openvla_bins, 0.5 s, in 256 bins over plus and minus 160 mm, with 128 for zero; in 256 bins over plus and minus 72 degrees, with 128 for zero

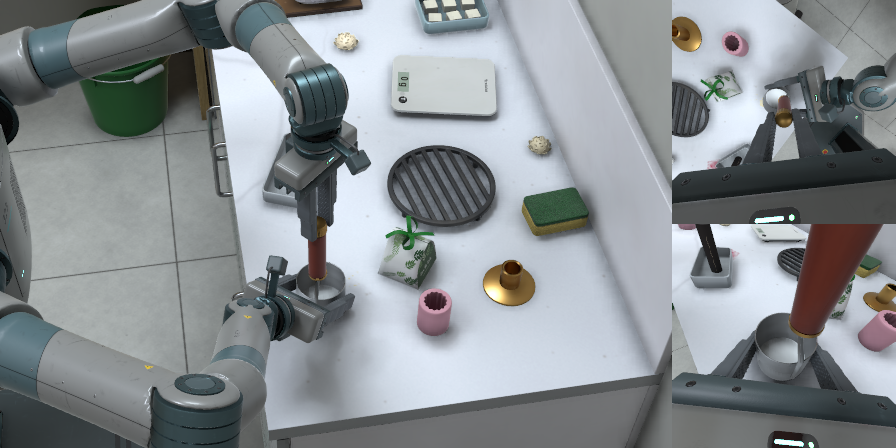R -19 110 1849, 42 -16 89, 85 39 -34, 79. L -28 0 1668, -1 66 75, -63 58 -51, 28. Camera 1495, 1 -65 -76

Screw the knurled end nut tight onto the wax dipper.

128 128 128 128 128 128 138 128 128 127 129 67 57 81
